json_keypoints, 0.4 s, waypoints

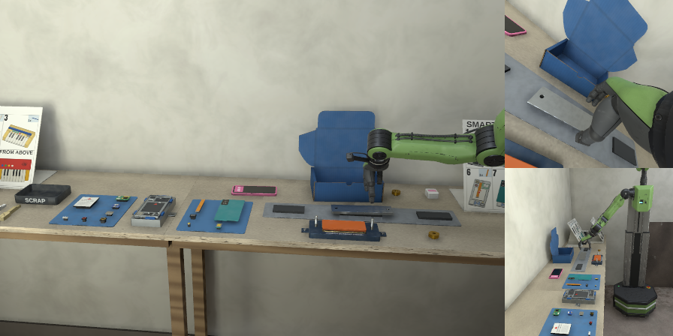R 404 -535 81, -8 -5 -100, 0 -100 5, 66, tips 15 6 124, 23 87 125, 6 88 125, -10 40 66. Base. Camera 575 939 675, 12 -93 -34, -99 -13 0
{"arm": {"points": [413.1, -529.5, 201.0, 403.9, -491.9, 79.5, 404.1, -578.1, 83.5], "thumb": [15.1, 6.2, 124.5], "index": [23.5, 87.4, 125.2], "middle": [6.4, 87.6, 125.1], "ring": [-10.3, 40.1, 66.0]}, "base": [0.0, 0.0, 0.000]}

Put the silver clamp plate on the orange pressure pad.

{"arm": {"points": [433.2, -549.0, 201.9, 421.7, -511.7, 80.4, 427.2, -598.4, 84.3], "thumb": [15.2, 5.6, 124.4], "index": [23.4, 87.3, 125.1], "middle": [6.4, 88.1, 125.1], "ring": [-9.8, 40.2, 66.7]}, "base": [0.2, 0.0, 0.000]}
